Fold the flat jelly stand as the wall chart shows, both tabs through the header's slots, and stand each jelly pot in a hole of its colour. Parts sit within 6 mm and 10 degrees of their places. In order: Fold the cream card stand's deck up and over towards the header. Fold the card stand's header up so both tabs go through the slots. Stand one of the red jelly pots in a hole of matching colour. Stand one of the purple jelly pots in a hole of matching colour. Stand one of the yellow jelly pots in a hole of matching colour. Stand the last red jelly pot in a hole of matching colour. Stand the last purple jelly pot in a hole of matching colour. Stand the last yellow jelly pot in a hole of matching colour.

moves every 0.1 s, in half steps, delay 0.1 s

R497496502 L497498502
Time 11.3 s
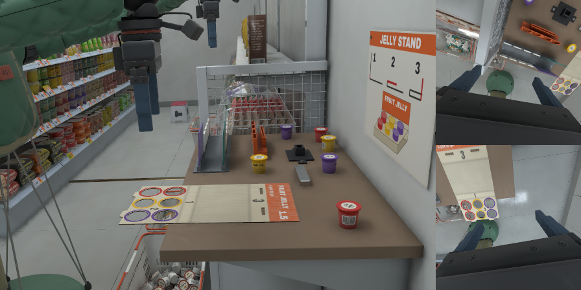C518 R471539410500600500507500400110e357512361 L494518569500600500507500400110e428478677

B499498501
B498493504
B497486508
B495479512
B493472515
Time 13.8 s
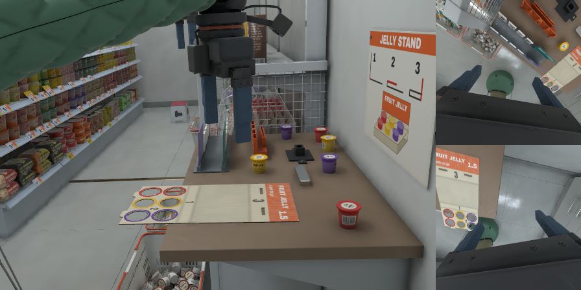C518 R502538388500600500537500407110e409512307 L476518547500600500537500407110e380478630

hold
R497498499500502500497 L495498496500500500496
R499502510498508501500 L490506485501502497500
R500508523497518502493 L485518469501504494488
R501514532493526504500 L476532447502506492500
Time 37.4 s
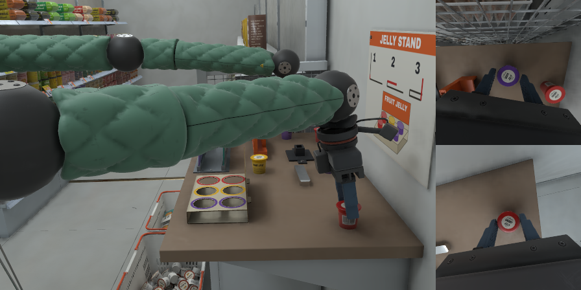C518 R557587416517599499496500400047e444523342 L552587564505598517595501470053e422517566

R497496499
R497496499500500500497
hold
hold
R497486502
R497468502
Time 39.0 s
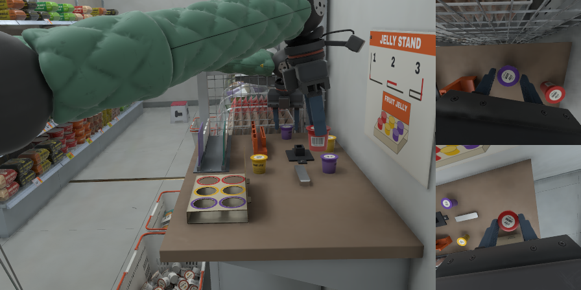C518 R543550428518598499496500400041e443511339 L552587564505598517595501470053e422517566

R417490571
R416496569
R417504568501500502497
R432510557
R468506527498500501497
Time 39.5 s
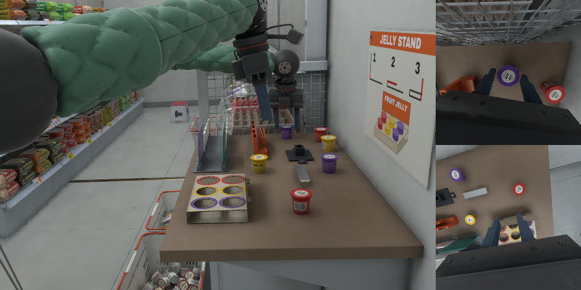C518 R521548447518598499495500400035e445511341 L552587564505598517595501470053e422517566

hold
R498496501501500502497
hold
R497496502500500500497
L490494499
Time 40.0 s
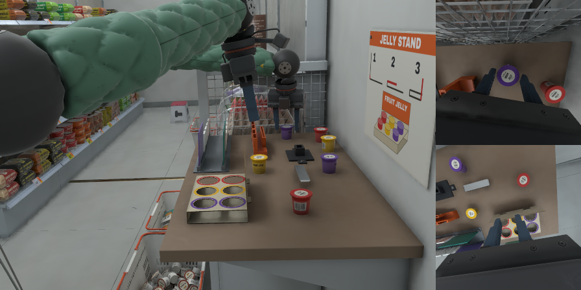C518 R517549450517599499495500400029e445512342 L552587564505598517595501470053e422517566

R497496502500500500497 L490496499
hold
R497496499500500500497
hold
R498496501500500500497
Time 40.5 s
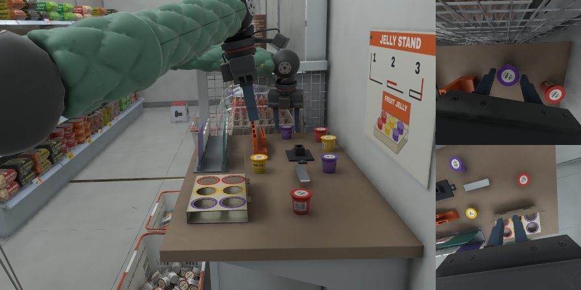C518 R517549450517599499495500400020e445512342 L552587564505598517595501470053e422517566

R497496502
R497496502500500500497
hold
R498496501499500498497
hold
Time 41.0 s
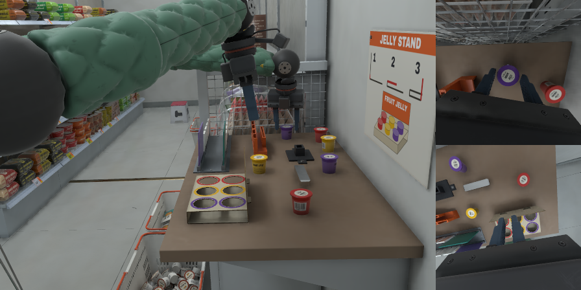C518 R517549451517599499495500400014e445512342 L552587564505598517595501470053e422517566

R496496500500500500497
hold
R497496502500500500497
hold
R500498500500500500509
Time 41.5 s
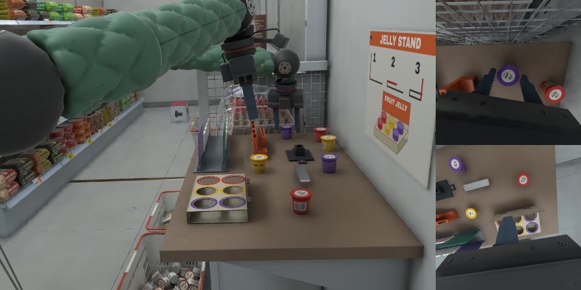C518 R517549450517599499495500400000e445512342 L552587564505598517595501470053e422517566

R508504490
R521514480500500500527
R538526467
R554538454500500500524
R562546447
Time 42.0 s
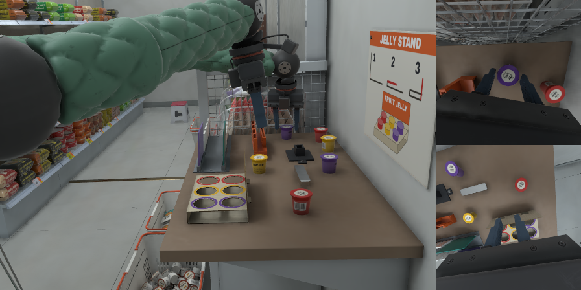C518 R522553446517599499495500400027e444513341 L552587564505598517595501470053e422517566

R562552445501500497511
R553562453
R538570467
R522562482
R506544494
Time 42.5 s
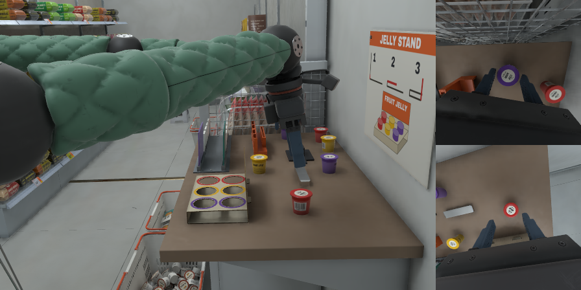C518 R538570433517599500495500400058e443519339 L552587564505598517595501470053e422517566

R497520499
hold
R497496502
hold
hold
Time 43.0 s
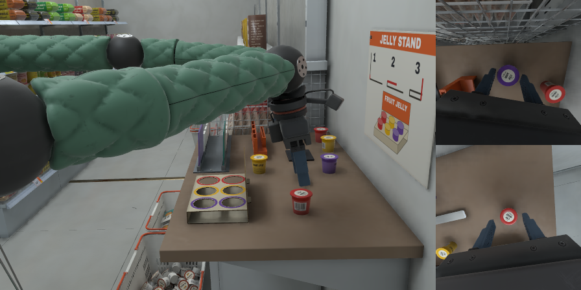C518 R539577432518598500495500400058e442521339 L552587564505598517595501470053e422517566

hold
R497508502e513502518
R497520502
R497532502
R497538502500500500497
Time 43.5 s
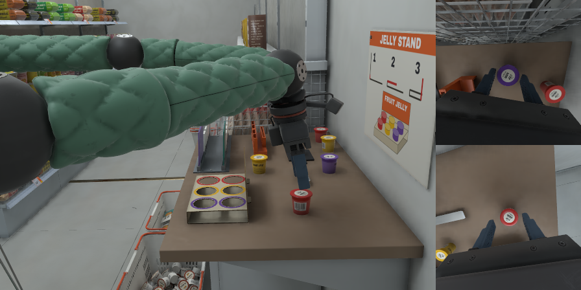C518 R539579432518598499495500400058e443521339 L552587564505598517595501470053e422517566

R497532502
R497520502
R496508500
hold
R498496501
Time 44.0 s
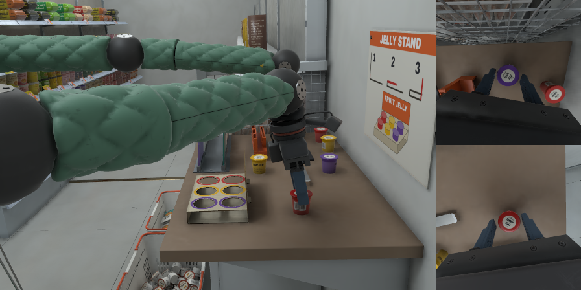C518 R538587432518598499495500400055e442524339 L552587564505598517595501470053e422517566

hold
R498496501500500500497
hold
hold
R496496500500500500497
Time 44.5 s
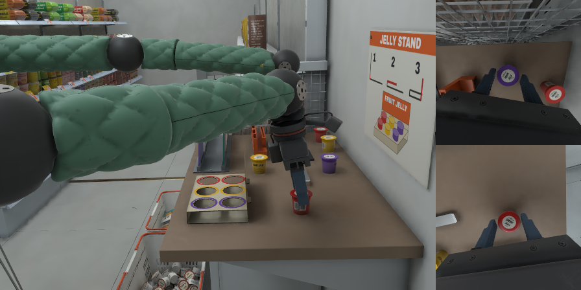C518 R539587433517598500495500400052e443524339 L552587564505598517595501470053e422517566

hold
R498496501500500500497
hold
R498496501499500498497
hold
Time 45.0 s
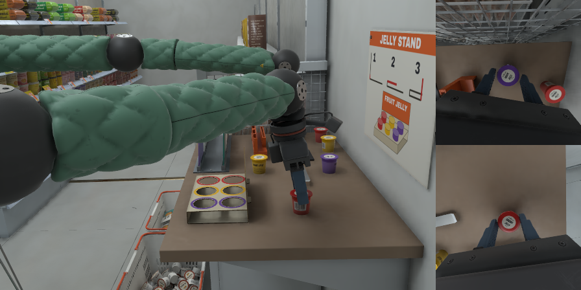C518 R539587432517598500495500400043e443524339 L552587564505598517595501470053e422517566

R497496502500500500497
hold
R497492499
R497476499
R497452502
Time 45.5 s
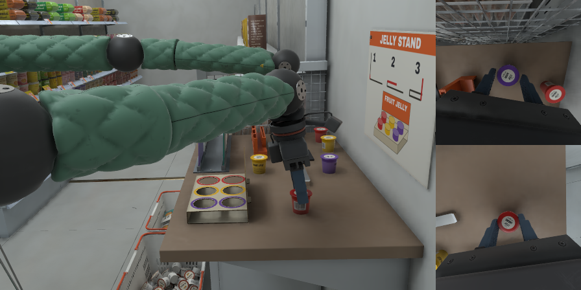C518 R538587432518598499495500400042e443524339 L552587564505598517595501470053e422517566

R497424502
R497402502
R493388507
R482392513
R466398528
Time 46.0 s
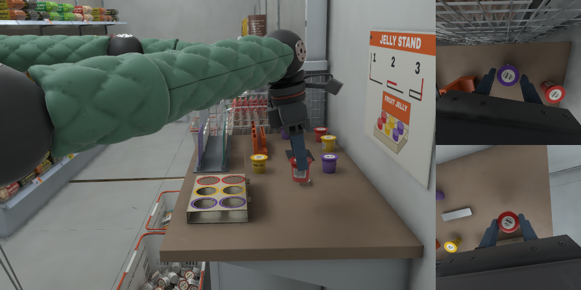C518 R538567433518598499496500400042e443518339 L552587564505598517595501470053e422517566

R448418544e515476521 Le510522444
R433442558
R421464566
R416492569
R415512572
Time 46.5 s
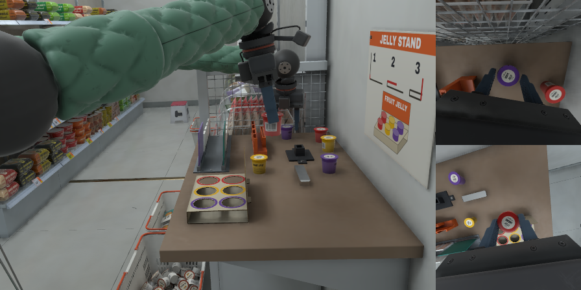C518 R524548445518598499495500400042e445512341 L552587564505598517595501470053e422517566

R425540565
R435564555
R455584537e510534515
R473590521e508534516
R486576508e506532513
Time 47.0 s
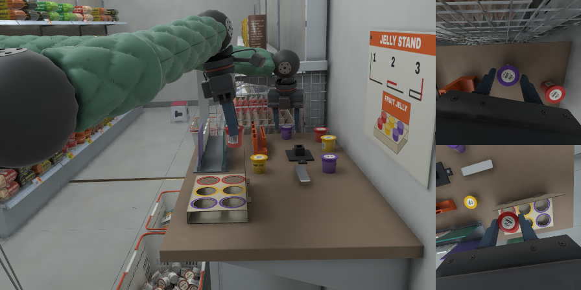C518 R506561461518598499495500400042e447517345 L552587564505598517595501470053e422517566

R495552503e505526511
R498524501e504514507
Re505506508
hold
hold
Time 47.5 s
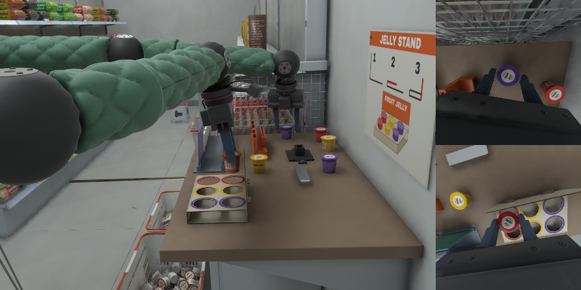C518 R505574462518598499495500400042e447521345 L552587564505598517595501470053e422518566

R497512502
R498528501
R498540501
R497544499
R497538502
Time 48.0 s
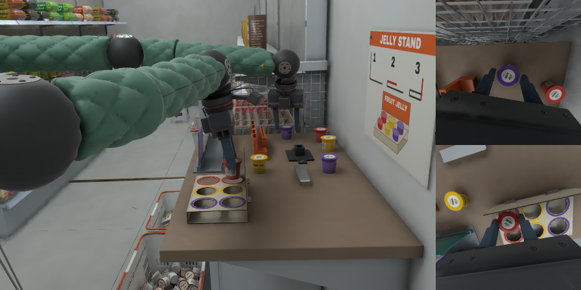C518 R505580462517598499495500400042e447523345 L552587564505598517595501470053e422517566

R497526502500500500508
R498510501
R497500499
hold
hold
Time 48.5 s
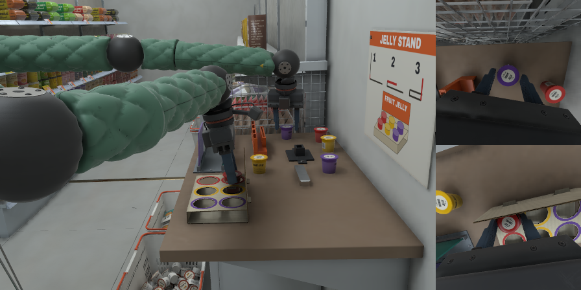C518 R505587462517598499495500400050e447526345 L552587564505598517595501470053e422517566

hold
L490496499500500500497
hold
hold
L489494502501500497497
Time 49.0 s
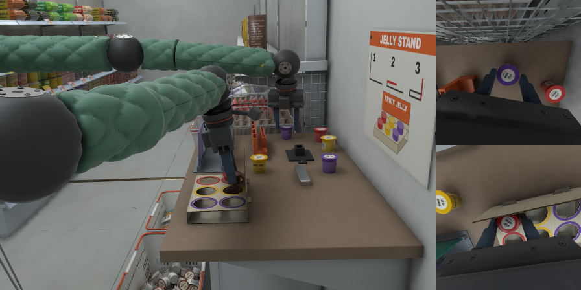C518 R505587462517598499495500400050e447526345 L552587564504598517595501470050e422517565

hold
L489496502500500500497
R498496501
L490496499500500500497
hold
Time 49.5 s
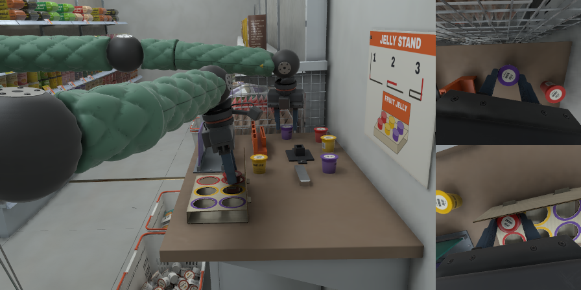C518 R505587462517598499495500400050e447526345 L552587564505598517595501470043e422517566

hold
R497486502 L491484501
R497466502 L491464501499502498500
R497440499 L490438495499504498500
R496416498 L486412490500506500500
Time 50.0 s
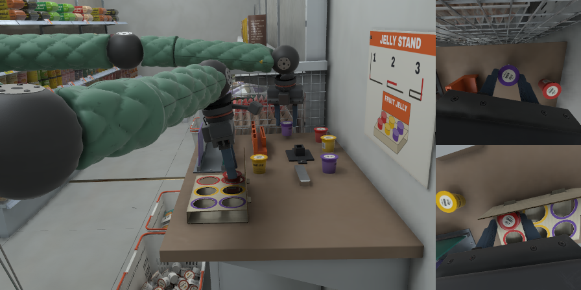C518 R505582462517598499495500400050e447525345 L552582564505598517595500469042e421515568

R501416478 L481398474500510500500
R509432443 L475400457500512500500
R513458412e466482453 L467416440500512500500
R515474396e455486443 L460432421500512500500
R516484393e453492444 L454454411500510500500
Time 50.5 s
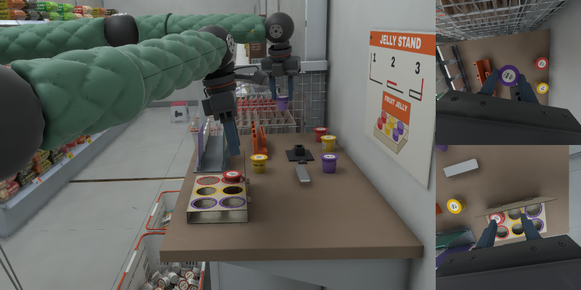C518 R507565447517598499495500400050e441518337 L546558552507598517592500460042e419501576

R517490395e453498447 L451474406498508501500
R518490397e454500453 L450492404498508501500
R519486394e454492453 L450492401498510501500
R516488393e455494458 L448498401498510501500e511504469
R515486392e453500463 L448500398498508501500e513506464
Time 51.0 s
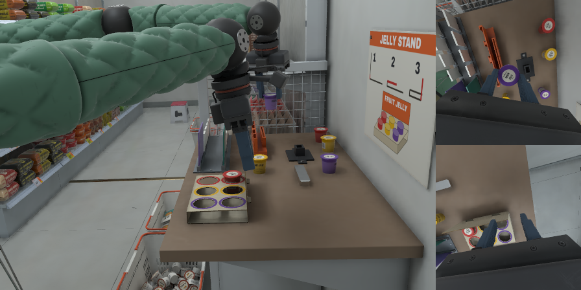C518 R512564418517598500496500400050e426515320 L533554526509598516588500452042e417495580

R515486392e457494465 L449492400499508498500
R516490393e459498469 L448500401500508500500
R518488397e464496473 L450498401500508500500
R518488397 L449498400498508501500
R514488413 L450496404498508501500
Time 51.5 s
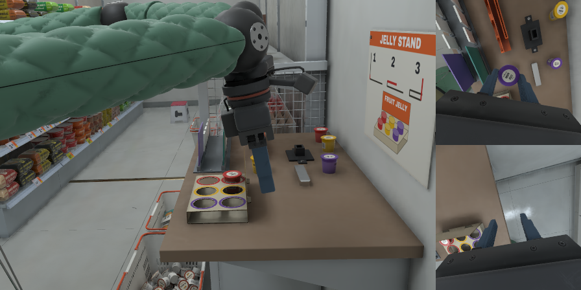C518 R517561389517598500496500400050e411513309 L520554498510598516584500445042e418492575

R509488435 L449496400500510500500
R504492465 L451496403500510500500
R500496486 L449498400498508501500
L448498401498508501500
R497496502 L446496399500508500500
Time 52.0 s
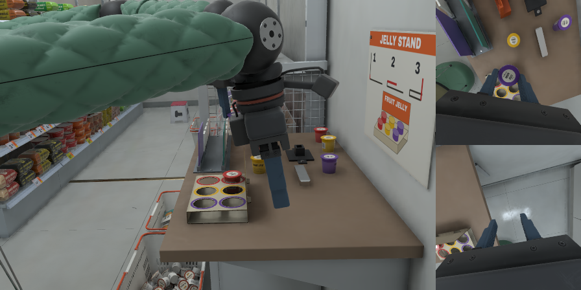C518 R520560376517598500496500400050e405512305 L506554468511598514578500438042e422491561

L448496401500508500500
L449498402500510500500
L450508401497510499500
L452524405497510499500
L460548424500510500500
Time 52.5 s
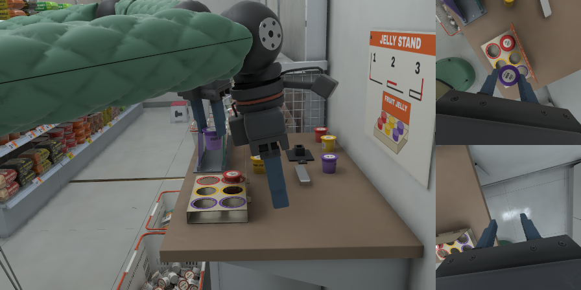C518 R520560376517598499495500400050e405512305 L494556443513598513573499432042e424491549

L470574444500512500500
L484576470500510500500
L490560487
L494536499499502498500
L497514502
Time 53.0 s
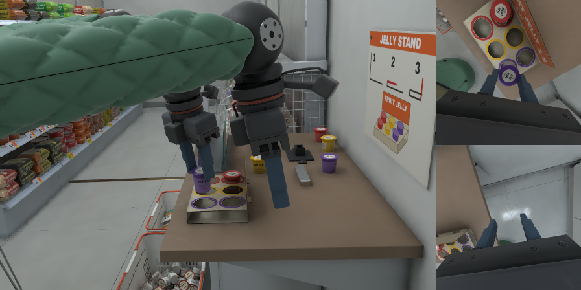C518 R520560376517598499496500400050e406512305 L488574432513598512568500427042e425500539

hold
hold
hold
hold
L498496501
L499496503
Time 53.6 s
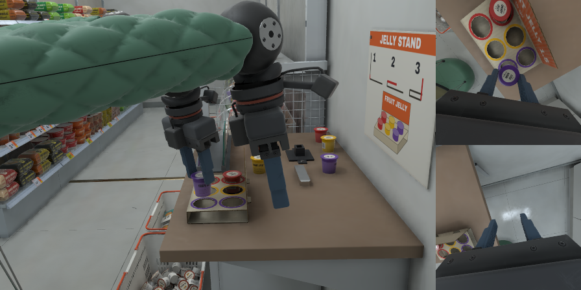C518 R520560376517598499495500400050e405512305 L488575432514598512568499426042e426502539

hold
L498496501
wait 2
L497510499
L497526499
L497540499
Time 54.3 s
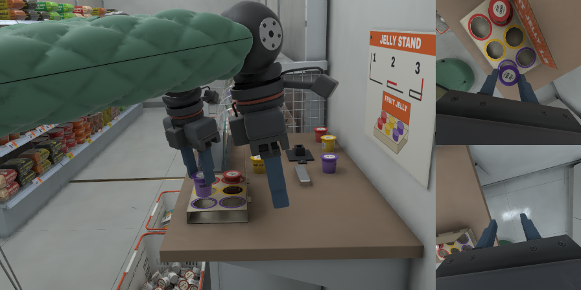C518 R520560376517598499495500400050e405512305 L489577432514598512568499426042e426503539

L498544501
L497538502
L497524502500500500508
L496510500
hold
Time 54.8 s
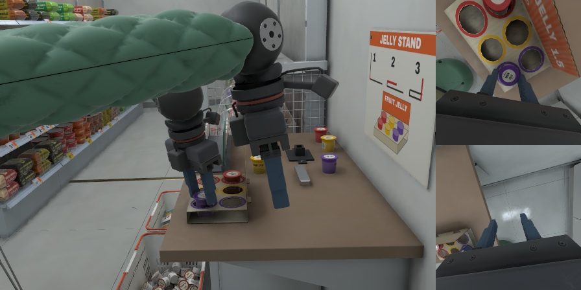C518 R520560376517598499495500400050e405512305 L489586432514598512568500426050e426508538

hold
hold
hold
R504496521 L498480504
R513498544499500498500 L496464509
R523500571 L486462537
